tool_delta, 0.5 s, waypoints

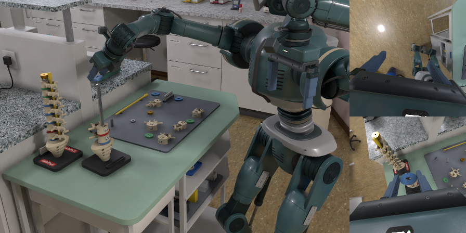R -276 482 1320, -54 74 40, 60 0 80, 45. L 257 378 880, 0 100 0, -46 0 89, 110. Base. Camera 1639, -1 44 90, 100 2 0

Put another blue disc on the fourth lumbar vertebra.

R425499584500500500498 L500500500 B500500500
